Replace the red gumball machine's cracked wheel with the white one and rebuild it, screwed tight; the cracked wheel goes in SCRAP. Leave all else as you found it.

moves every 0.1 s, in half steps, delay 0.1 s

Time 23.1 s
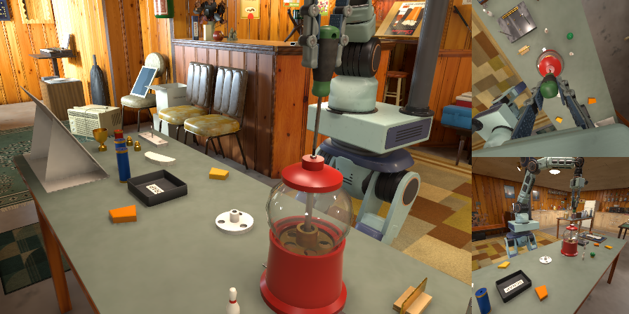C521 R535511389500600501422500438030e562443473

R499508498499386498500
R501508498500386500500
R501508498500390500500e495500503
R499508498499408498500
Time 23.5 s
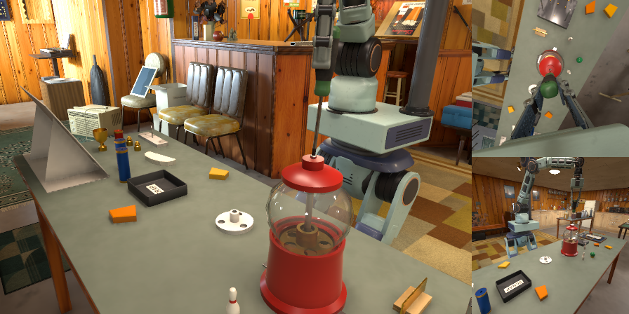C521 R535511389499600500494500400030e560443473

R499508498499430498500
R499508498499460498500
hold
hold
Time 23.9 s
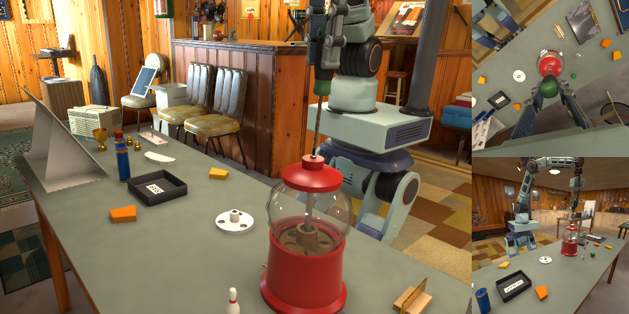C521 R535511389500600500536501407030e559443474

R500508500
R500506500
R499498498499504498500
R499488498499510498500
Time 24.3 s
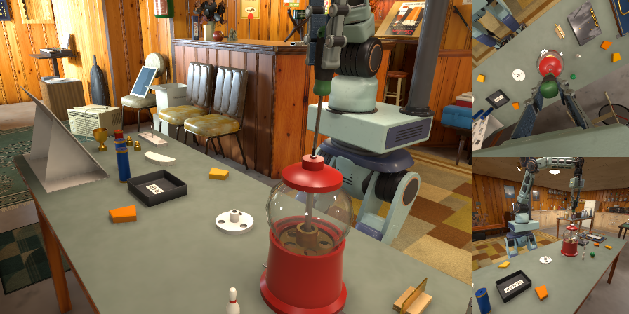C521 R535511389500600500536500407030e559443474

R500484500498528501500
R501486502498548501500
R501492502500576500500
R498498501500600500500
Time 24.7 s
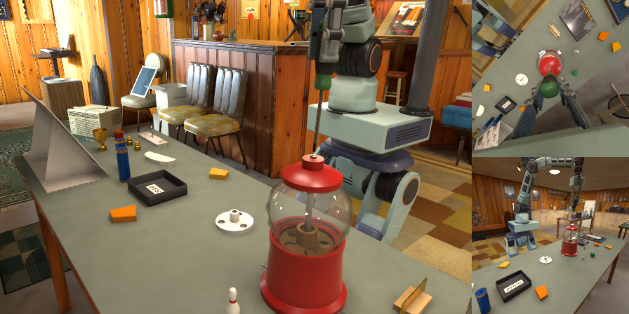C521 R535509389500600500509500400030e561443474

R498500501500610500500
R499500502500610500500
R499500502500610500500
R499500502500610500500
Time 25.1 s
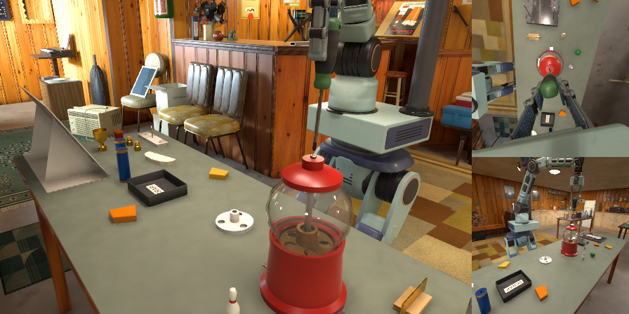C521 R534509390500600500433500426030e563442473

R499498502500612500500
R499498502500612500500
R499500502500612500500
R499500502500612500500
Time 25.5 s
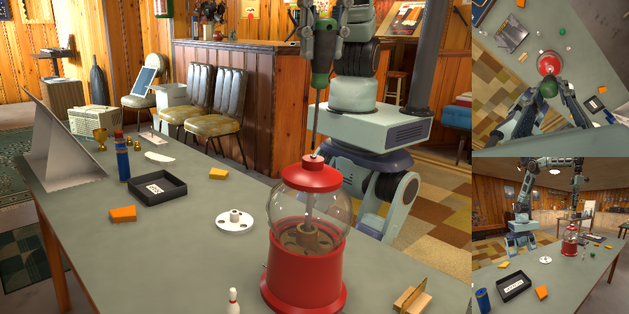C521 R534508390500600500400500502030e566442472

R501500502498610501500
R501500504498610501500
R499498504500612500500
R499498502500610500500
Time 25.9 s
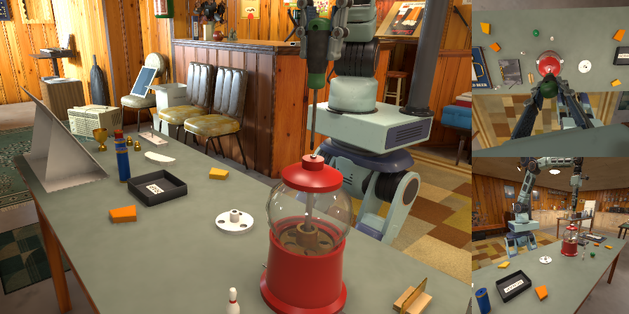C521 R534509391500600500435500576030e568442472

R501500502500612500500
R501500502500612500500
R501500502498610501500
R501500502498610501500
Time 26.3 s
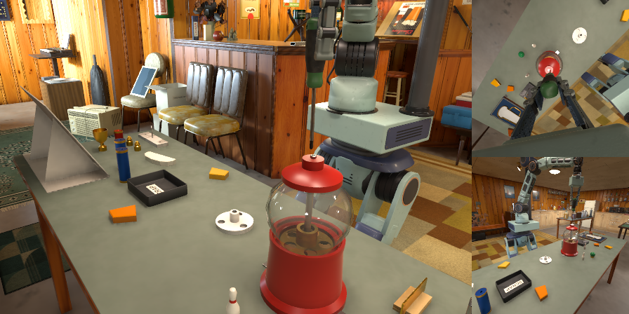C521 R534509391500600500514500599030e570441472

R501498504500612500500
R501498502499610498500
R500500500500592500500
R500500500500566500500
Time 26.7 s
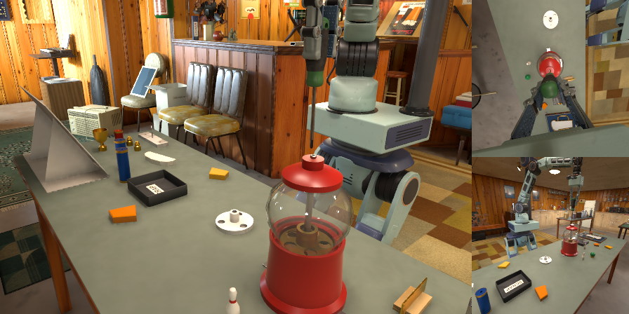C521 R534508392500600500582500557030e572441471

R502500499500536500500
hold
R500500500500502500500
R500500500
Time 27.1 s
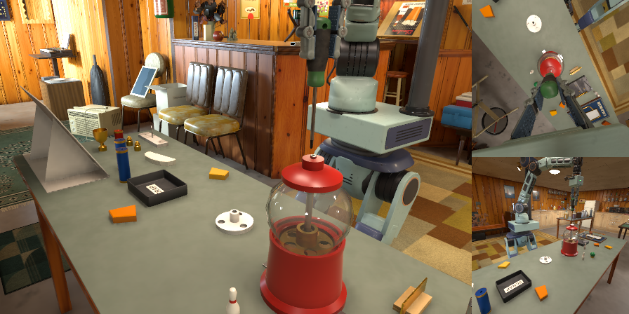C521 R534509392500600500593500537030e573441471

hold
R502502493
R507504486
R505508488
R501510496
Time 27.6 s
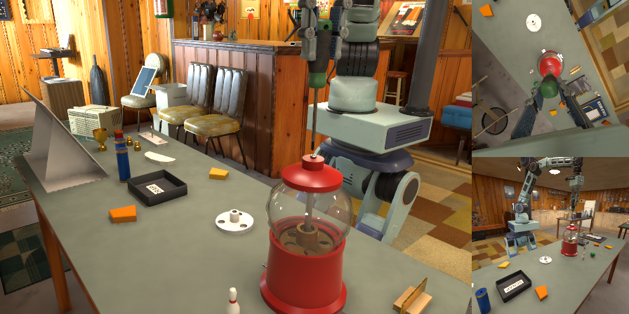C521 R535509390500600500593500537030e573442469

R500512500
R500512500500496500500
R500508500500474500500
R500506500500448500500
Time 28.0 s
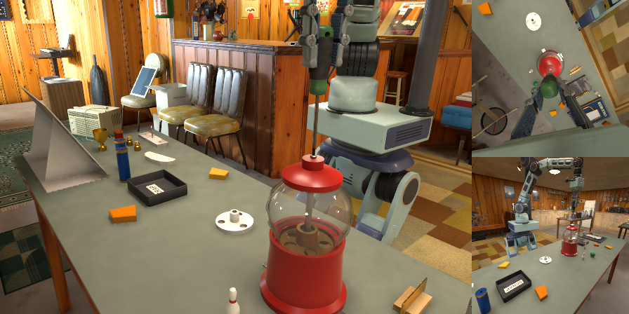C521 R535511390500600500592500540030e572442469

R499506498500418500500
R498506499500396500500
R498506499500390500500
R498506499500388500500
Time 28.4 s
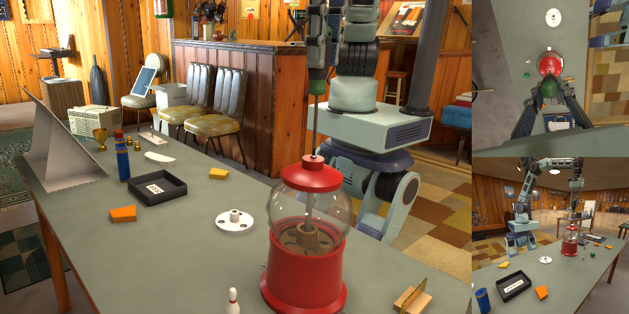C521 R535511390500600500549500587030e570442470

R498506499500386500500
R498506499500386500500
R498506499500386500500
R499506498500386500500
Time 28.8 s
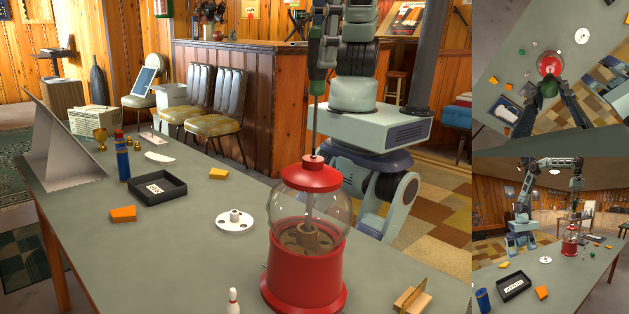C521 R535511390500600500467500595030e568442471

R499508498500386500500
R499508498500388500500
R497508497500386500500
R497508497500386500500
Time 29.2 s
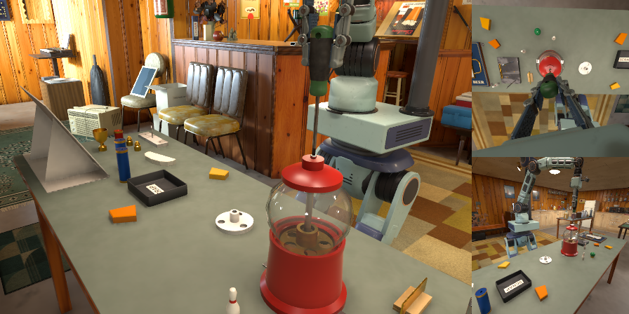C521 R535511390500600500407499538030e566442472

R499508498500388500500
R499508498500388500500
R499508498499388498500
R499508498499388498500
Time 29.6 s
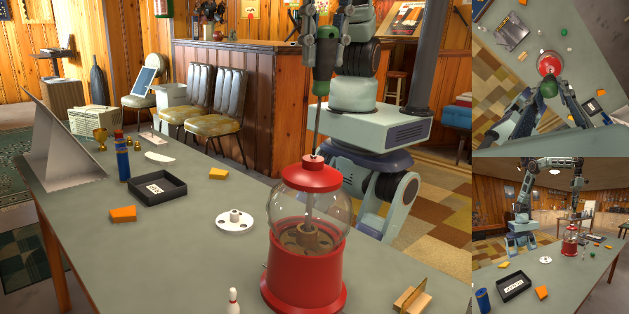C521 R535511390499600500410500456030e563443473

R499508498499386498500
R499508498500386500500
R499508498500388500500
R499508498499390498500
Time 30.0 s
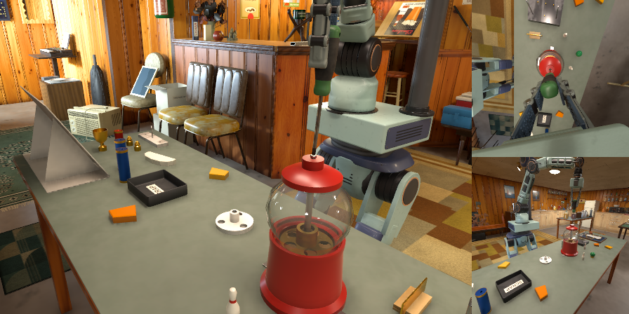C521 R535511390499600500474500403030e560443474

R499508498499408498500
R500508500500430500500
R500508500500462500500
hold
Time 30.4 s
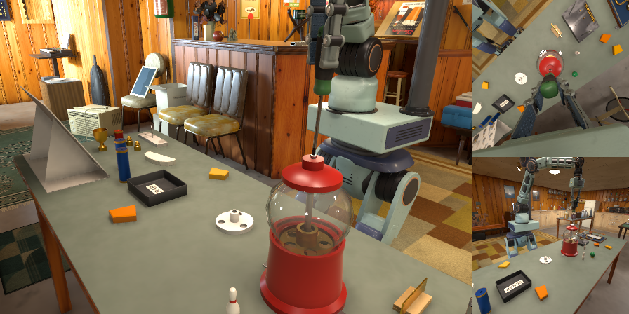C521 R535511390499600500534500406030e558443474

R499508498499498498500
hold
R499506498
R499498498500502500500
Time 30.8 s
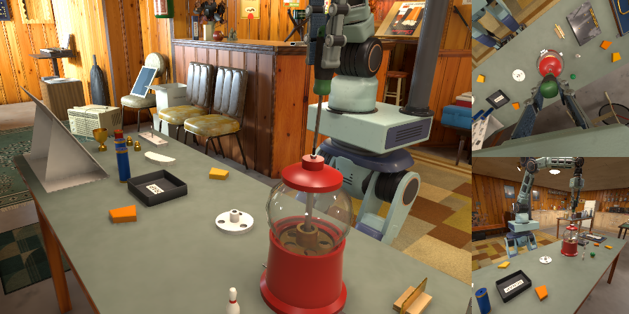C521 R535511390500600500536500407030e558443474

R500488500500508500500
R500484500498528499500
R501486502498550501500
R498492501500578500500
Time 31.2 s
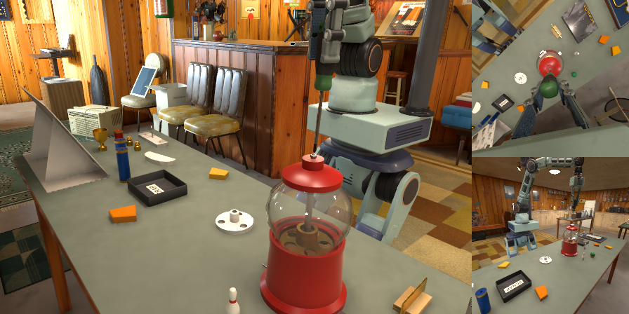C521 R535509390500600499516499401030e559443474

R498498501500598500500
R499500502500608500500
R499500502500610500500
R501498502500612500500
